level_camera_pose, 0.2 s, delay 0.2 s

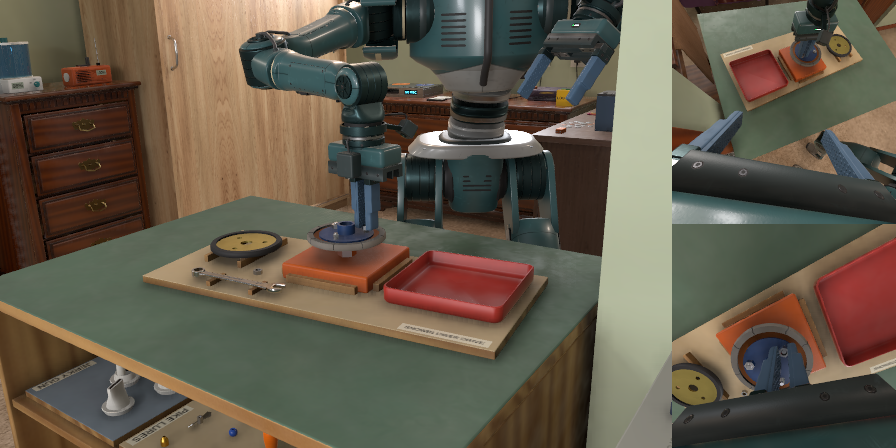R 35 303 993, 1 100 0, 72 0 -69, 12. L 332 126 1066, -56 80 -22, -36 1 93, 110. Base. Camera 396, -1 30 96, 100 4 0
R509576498501600500572500431012 L583532517444580478464501593110 B500500500

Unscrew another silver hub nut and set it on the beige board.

R509575498500600500600500490007
